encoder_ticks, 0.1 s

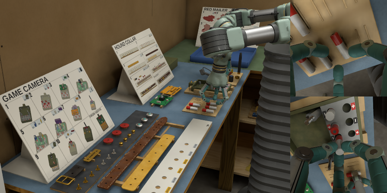R joints 78 14 -88 110 -139 113 104, 401 8 90, 0 0 -100, -70 71 0, 8, tips 0 -11 147, 12 7 146, -11 7 146. L joints 86 41 -114 128 -140 85 -20, 384 177 27, 9 1 -100, 5 -100 0, 34, tips 0 25 133, 22 -12 133, -21 -13 133. Torso joints 422. Base. Camera 70 1642 663, 37 -85 -38, -92 -40 0
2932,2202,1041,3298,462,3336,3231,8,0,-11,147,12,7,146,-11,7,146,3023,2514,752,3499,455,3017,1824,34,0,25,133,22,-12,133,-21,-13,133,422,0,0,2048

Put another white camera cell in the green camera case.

2933,2201,1041,3290,468,3337,3224,0,0,2,140,-4,-2,136,4,-3,137,3012,2512,748,3493,445,3011,1828,34,0,25,133,22,-12,132,-21,-13,133,422,0,0,2048
